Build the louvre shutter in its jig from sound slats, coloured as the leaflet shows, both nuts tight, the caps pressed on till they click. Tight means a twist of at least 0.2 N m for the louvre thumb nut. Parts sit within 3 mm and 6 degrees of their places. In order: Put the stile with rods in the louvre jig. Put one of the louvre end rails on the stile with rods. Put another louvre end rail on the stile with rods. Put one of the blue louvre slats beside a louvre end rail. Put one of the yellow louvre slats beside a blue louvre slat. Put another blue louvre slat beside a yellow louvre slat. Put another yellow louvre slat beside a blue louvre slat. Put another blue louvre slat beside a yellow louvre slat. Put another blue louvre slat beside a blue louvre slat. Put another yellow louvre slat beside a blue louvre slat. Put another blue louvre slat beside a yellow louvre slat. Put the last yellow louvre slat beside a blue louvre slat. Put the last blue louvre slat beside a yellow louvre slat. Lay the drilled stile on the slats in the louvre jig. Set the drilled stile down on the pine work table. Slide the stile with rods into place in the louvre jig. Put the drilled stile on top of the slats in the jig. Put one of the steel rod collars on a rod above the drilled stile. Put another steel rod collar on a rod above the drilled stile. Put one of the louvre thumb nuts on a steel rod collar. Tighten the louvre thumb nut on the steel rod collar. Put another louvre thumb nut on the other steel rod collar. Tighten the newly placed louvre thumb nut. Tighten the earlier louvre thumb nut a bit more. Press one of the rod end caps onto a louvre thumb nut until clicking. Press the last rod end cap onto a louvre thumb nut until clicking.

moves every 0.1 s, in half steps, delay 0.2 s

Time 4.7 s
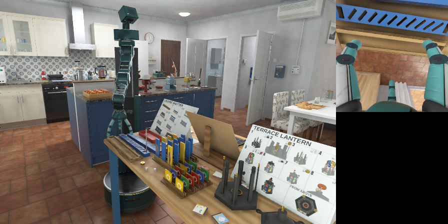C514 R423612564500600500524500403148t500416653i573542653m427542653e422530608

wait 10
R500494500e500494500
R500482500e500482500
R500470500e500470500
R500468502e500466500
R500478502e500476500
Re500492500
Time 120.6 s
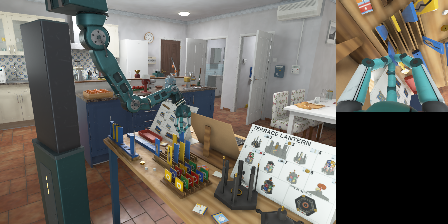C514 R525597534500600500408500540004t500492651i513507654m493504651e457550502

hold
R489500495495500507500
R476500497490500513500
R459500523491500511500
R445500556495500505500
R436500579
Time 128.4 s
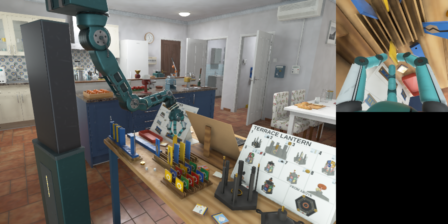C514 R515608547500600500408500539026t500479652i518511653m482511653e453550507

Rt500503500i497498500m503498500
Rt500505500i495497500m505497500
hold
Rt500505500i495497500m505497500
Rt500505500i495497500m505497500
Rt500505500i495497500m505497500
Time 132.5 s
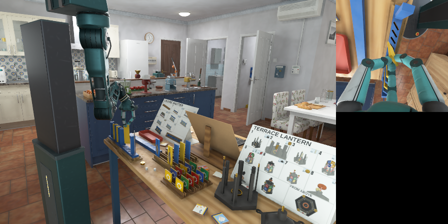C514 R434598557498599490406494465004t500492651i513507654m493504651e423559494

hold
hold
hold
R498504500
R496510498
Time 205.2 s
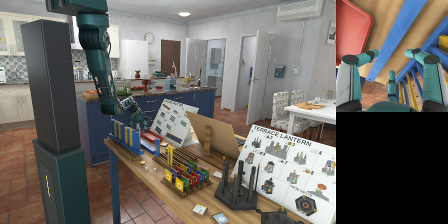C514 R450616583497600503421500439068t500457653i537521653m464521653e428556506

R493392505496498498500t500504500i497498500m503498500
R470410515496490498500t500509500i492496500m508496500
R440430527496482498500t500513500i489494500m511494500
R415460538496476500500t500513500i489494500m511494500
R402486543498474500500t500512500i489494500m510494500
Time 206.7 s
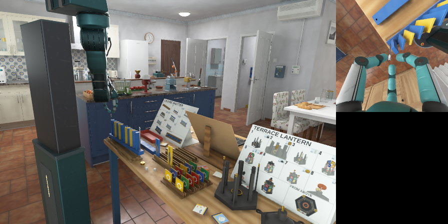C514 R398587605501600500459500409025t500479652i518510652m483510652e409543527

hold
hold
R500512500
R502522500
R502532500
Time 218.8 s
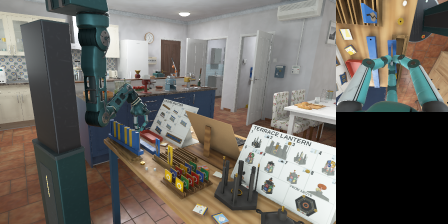C514 R460596535500600500402500481002t500491653i508505653m493504653e422561473

Rt500521487m525485480
hold
hold
Ri475485480
hold
R502496500
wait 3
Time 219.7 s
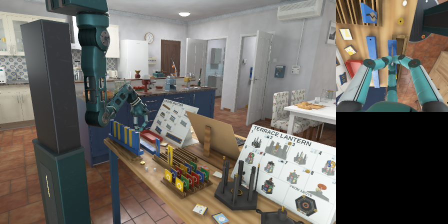C514 R460596535500600500402500481000t500492652i508504652m494504652e422561473

R500496500
R498494498
R495494493500502500500
R489496491500504500500
R487498488500506500500
R487498488
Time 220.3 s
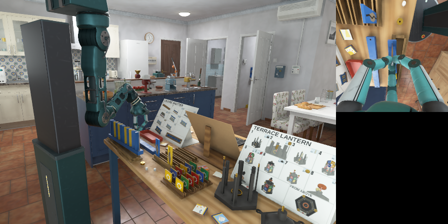C514 R459596534500600500402500482000t500492652i508504652m494504652e422561472

R487498488500504500500
R487498488500506500500
R487498488500506500500
R487498488500504500500
R487498490500504500500
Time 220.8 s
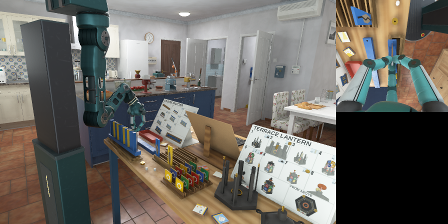C514 R456595531500600500401500487000t500492652i508504652m494504652e422560469

R487498490500504500500
R489498493500504502500
R491498493i475484479m524486480
R496500498500502500500i475484479
R498500498i475484480
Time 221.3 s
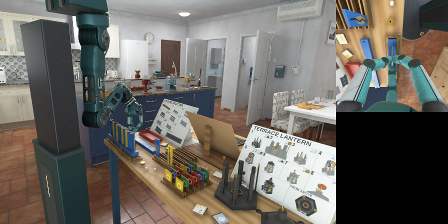C514 R453595529500600500400500490000t500492652i508504652m494503652e421560467

R500498500i475484480m524486481
Ri475484480
Ri475484480
R500502500i475484480
R502504498i475484479
R502506498i475484479
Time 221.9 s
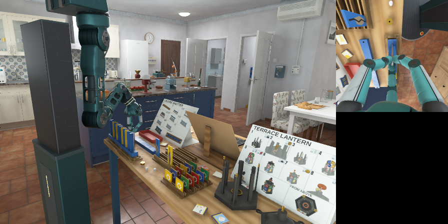C514 R453596529500600500400500491000t500492652i508505652m494503652e421560466

R502508496i475484479
R502508496i475484479
R502508496i475484479
R500506498i475484479
R500506498i475484479
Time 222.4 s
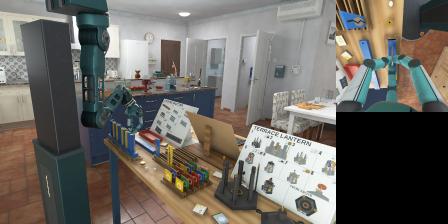C514 R454598528500600500400500491000t500492652i508504652m494503652e421560465

R500506498i475483479
R500504498i475483479
Ri475483479
R500500500i475483479
Ri475483479
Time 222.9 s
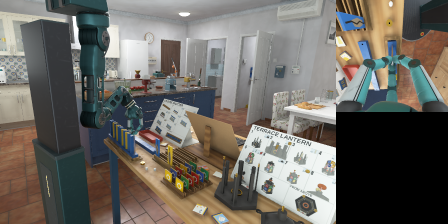C514 R454599527500600500400500491000t500492652i508504652m494503652e421560464

Ri475483479
Ri475483479
Ri475483479
Ri475483479
Rt501520488i475483479
Rt501520488i475483479
Rt501520488i475483479
Ri475483479m523486482
Ri475483479
R500500500i475483479
Ri475482479
R500500498i475482479
R502500496t501520488i475482479
R505500495t501520487i475482478
R505500493t501520487i475482478
Rt501520487i475482478
R500498498t501520488i476482479
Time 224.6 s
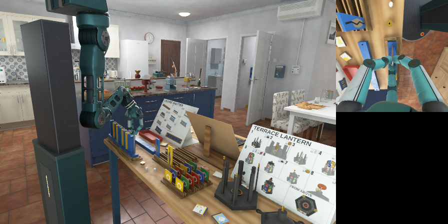C514 R454600527500600500400500491000t500492652i508504652m494504652e420560464

R500498498t501519488i476483479m525485480
R500500500t501519488i476483479m525485480
Rt501520488i476482479m525485480
R500498500t501520488i476482479
Rt501520488i476482479
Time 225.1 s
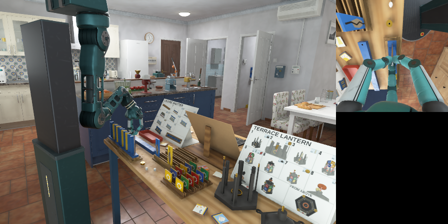C514 R454600527500600500400500491000t500493652i507504652m493504652e420560464

R500500502t501520488i476482479
Rt501520488i476482479m524485481
Rt501520488i476482479
Rt501520488i476482479
R500500500t500510495i487490491m513492492
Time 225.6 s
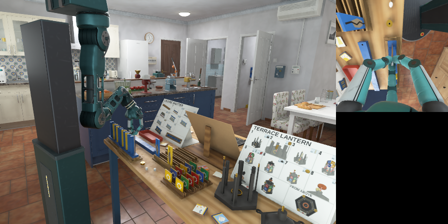C514 R454600527500600500400500491000t500492652i508504652m494504652e420560464

Rt500499500i499500500m501500500
Ri501500500m499500500
Rt500499500i501501500m499501500
Rt500499499i501501499m499501499
Rt500498499i502501499m498501499
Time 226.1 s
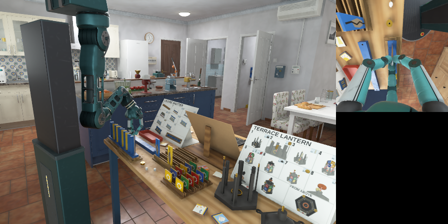C514 R454599527500600500400500491003t500490653i509505653m492505653e420560464

R500496500t500496499i503502499m496502499
R500490500t500490500i508505500m491505500
R500478500t500486501i512507501m487507501
R500468500t500483501i515509501m484509501
R500466500t500482500i516509500m484509500
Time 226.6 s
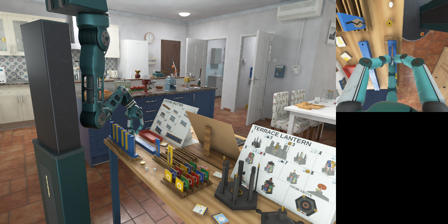C514 R454598527500600500400500491017t500483652i515509652m486508652e421560465

R500474500t500484500i515509500m485509500
R500480502i510506500
R500478502t500495500
R498482518498494500500
R497492544500486500500
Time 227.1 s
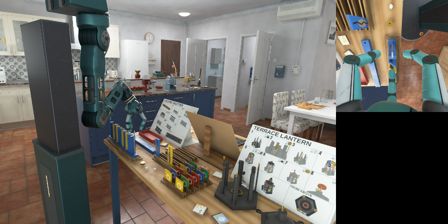C514 R454591527500600500400500491064t500459653i535520652m465520653e421560468

R496510568500480500500
R496530582500478500500
R495542590500476500500
R495546592500474500500
R495546590502474500500
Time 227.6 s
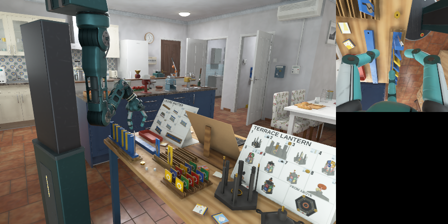C514 R453593542500600499403500476067t500458652i536521652m464521653e424561480

R495546590502474500500
R495548590502474500500
R495548592502474500500
R495548590502476500500
R495552588502476500500
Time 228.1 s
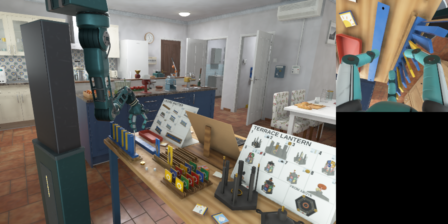C514 R452606566500600499411500454067t500458652i536521652m464521653e427559496

R495558572502480500500
R496566550502486500500
R499560528504492500500
R501544512504496500500
R502526502
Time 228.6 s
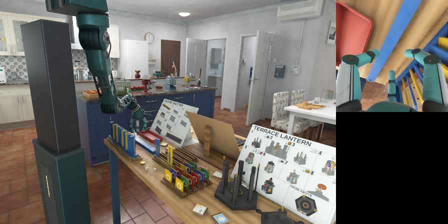C514 R451621584500600498420499440067t500458652i536521652m464521653e428554510

hold
hold
hold
R500514500
R500528498
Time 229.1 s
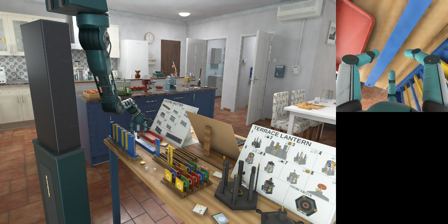C514 R451625585500600500421500439067t500458652i536521652m464521653e428554510

R498544498
R498552498
R500546498
R500530500
R500514500
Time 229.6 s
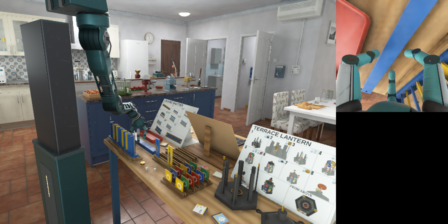C514 R450635585500600500421500439067t500458652i536521652m464521653e429552514

R500504500
hold
Rt500503500i498499500m502499500
Rt500505500i496498500m504497500
Rt500505500
Rt500505500i496498500m504497500
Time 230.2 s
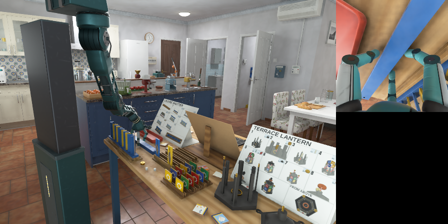C514 R451638585500600500421500439064t500460652i535520652m465520653e429552515

Rt500499500i496498500m504497500
Rt500499500i496498500m504497500
Ri496498500m500500499
Ri496498500m499501500
Ri496498500
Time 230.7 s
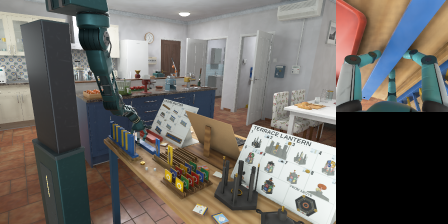C514 R451638585500600500421500439055t500462653i529517652m470517652e429552515

Ri496497500
Ri498499500
Rt500506499i494496498m507496498
Rt500512497i487493495m514492495
Rt500516495i482489492m518489493
R500498500t500516495i484491493m513492495
R500492500t500518494i487492494
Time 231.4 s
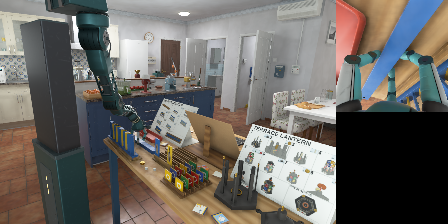C514 R451638585500600500421500439045t500462653i523513651m476514650e429552515

R500484500t500519495i491493496m507495498
R500472500i492493497m506495498
R500460498i492493497m506494498
R500448500i492492496m506494497
R500444500i492491496m506493497
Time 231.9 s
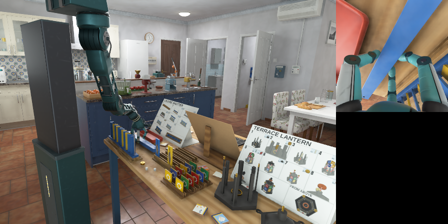C514 R451632585500600500421500439042t500461653i521512651m478512650e428553512

R500456500i493491496m505493497
R500470500i493490496m505492497
R500486500t500519494i493490496m505492497
Ri494489496m504491497
Ri494489496m504491497
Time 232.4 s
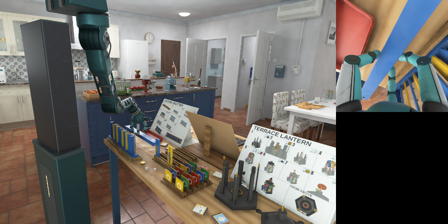C514 R451623585500600500421500439042t500461653i521512651m478512650e428554509

R500498500i495489496m504491497
R500496500i495488496m503491497
R500486500i495488496m503490497
R500472500i496488496m502490497
R500446500i496488496m502490498
R500424500i496488496m502490498
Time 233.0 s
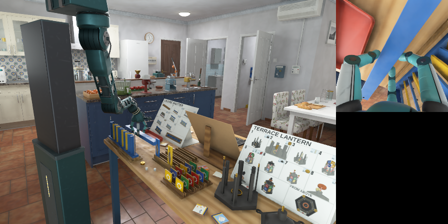C514 R451621585500600500421500439042t500461653i521512651m478513650e428555509

R500404500i496488496m501490498
R496398498i497488497m501489498
R483398488i497488497m501489498
R467408474500500498500i497488497m501489498
R445432457i496488497m501489498
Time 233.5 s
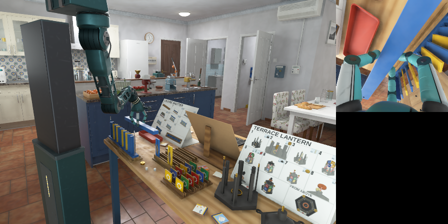C514 R450599584500600501421500439042t500461653i521512651m478513650e428554509

R428458443500502498500i496488497m501489498
R423480440502502498500i496488497m501489498
R426496443502502498500t500520494i496488497m501489498
R430502445500502498500i496488496m501489498
R437504450500502498500i496488496m501489498
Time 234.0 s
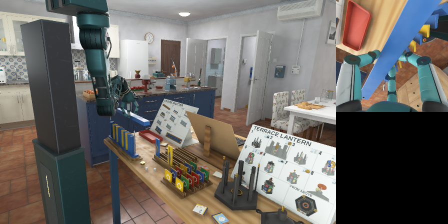C514 R434586572502600503420503439042t500461653i521512651m478513650e422558499

R458512467i496488496m501489498
R480518483i497488497m501489498
R495514495i497488497m501489498
Ri496488497m501489498
Ri496488497m501489498
